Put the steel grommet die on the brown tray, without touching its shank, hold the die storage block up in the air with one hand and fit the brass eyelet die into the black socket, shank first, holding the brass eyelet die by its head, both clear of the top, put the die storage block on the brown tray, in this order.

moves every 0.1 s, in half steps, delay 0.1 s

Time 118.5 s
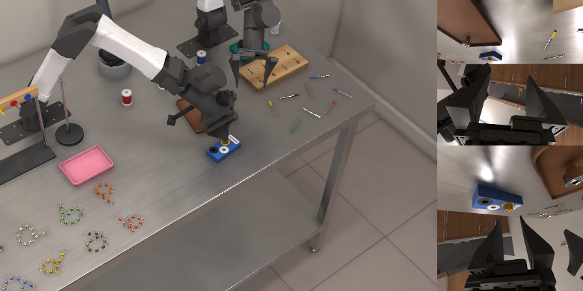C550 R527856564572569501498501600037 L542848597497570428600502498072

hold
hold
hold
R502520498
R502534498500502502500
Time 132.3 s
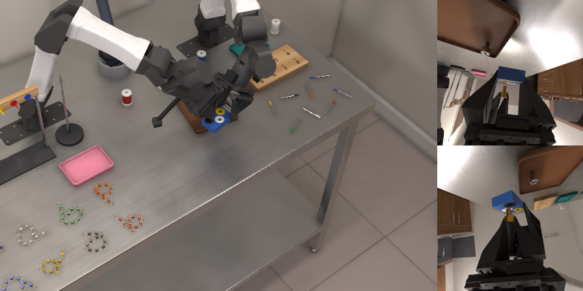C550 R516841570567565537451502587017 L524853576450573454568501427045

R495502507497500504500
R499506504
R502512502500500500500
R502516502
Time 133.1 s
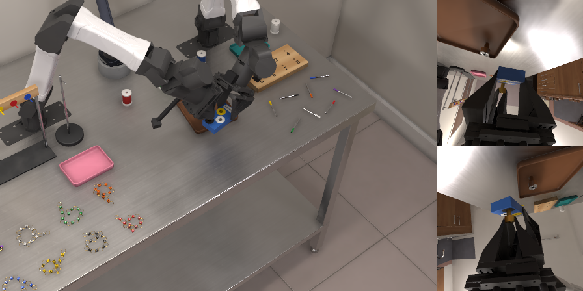C550 R515846570566566536451502587017 L524853576450574454568501427045

R499522504
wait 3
R497514504
hold
hold
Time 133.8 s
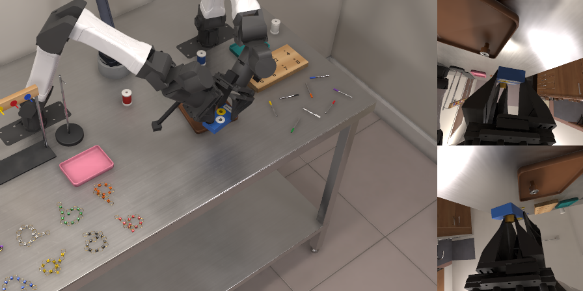C550 R516847570566566536451502587017 L524853576451574454569501427045

R498512502501500504516
hold
hold
hold
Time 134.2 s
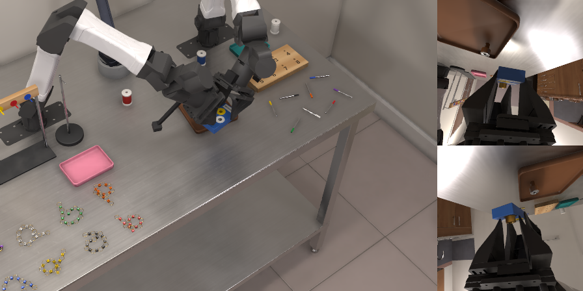C550 R516847570566566536451502587033 L524853576450574455568501427045

R494496497500500502500
R488468486500500498500
R479452477498508502500
R469448463495520507500
R461458460494528515500 L492488501492504503500
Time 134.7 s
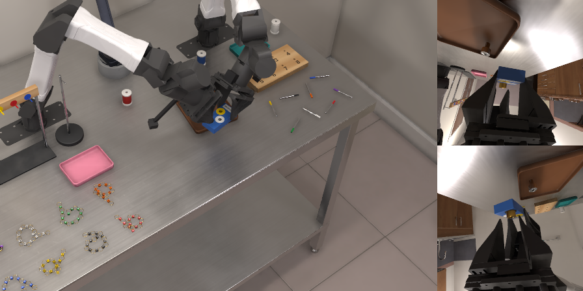C550 R512842566566568531456502590033 L524853576450574454568501427045

R456466464493532519500 L491498525494510501500
R458472468493532519500 L481506552496518499500
R462476469494530517500 L471508569494526501500
R469482476494524513500 L461508581491530505500
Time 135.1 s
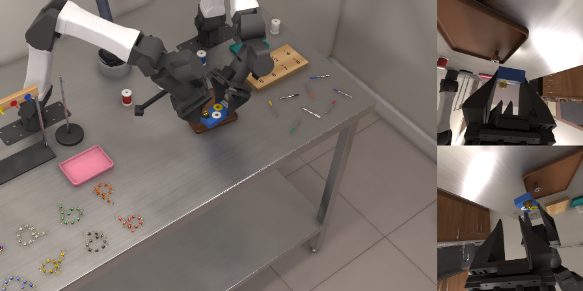C550 R505838561562577517472501596033 L522855584447574458563501422045

R484488486 L458512587491532507500
L464522574493528507500
L476538543495518505500
L488544517496508503500
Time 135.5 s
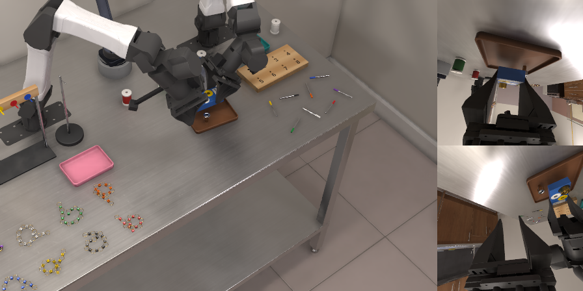C550 R502837558559580511480501598033 L515861600437571468545500411045

L494536501
L497526496
L499518494
L497512496
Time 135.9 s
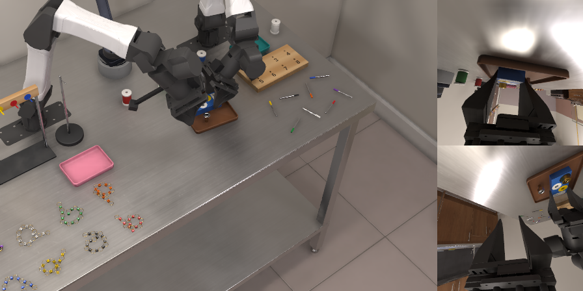C550 R502837558559580511480501598033 L514867601437571468544499410045

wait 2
L500506500
L498504500498500500512
L498504500
hold
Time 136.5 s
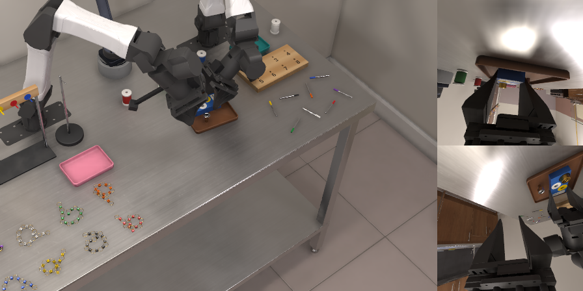C550 R502837558559580511480501598033 L514867600437570467545498411057

hold
L498500502
L498478500
L502454498498500500500
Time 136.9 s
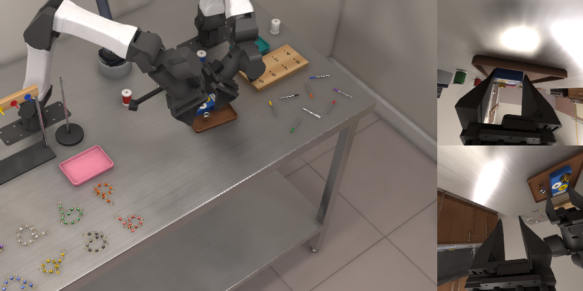C550 R502837558559580511480501598033 L514866600437570468544499410057

L512432498497500496500
L522424503499500492500
L540424518506498487500
L552430531510498483500
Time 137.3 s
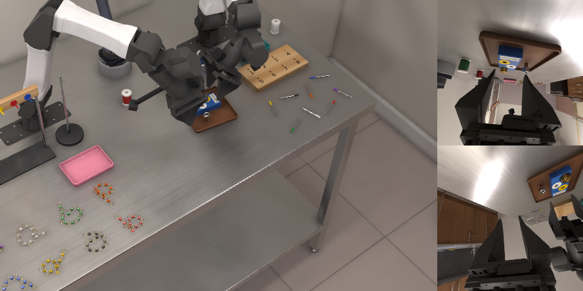C550 R502837558559580511480501598033 L518853601440574468545497411057

L548442533510498483500
L535454527508500487500
L518472515
L509486505501500496500
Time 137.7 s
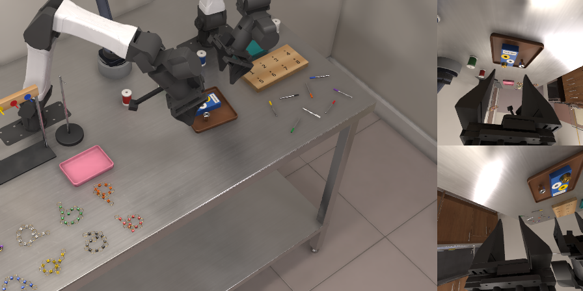C550 R502837558559580511480501598033 L525844606447580472545499411057

hold
hold
hold
hold
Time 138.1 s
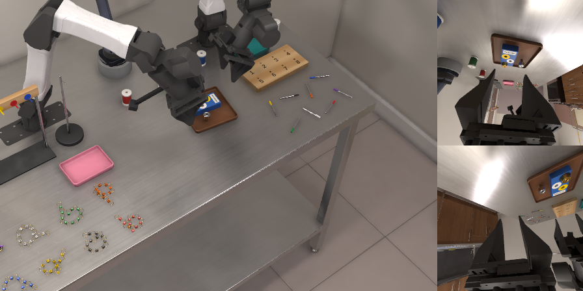C550 R502837558559580511480501598033 L525844606447580472545499411057

hold
hold
hold
hold
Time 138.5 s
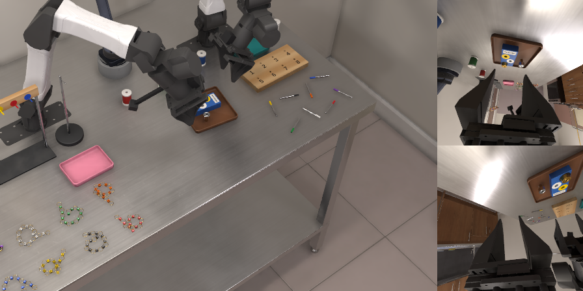C550 R502837558559580511480501598033 L525844606447580472545499411057

done
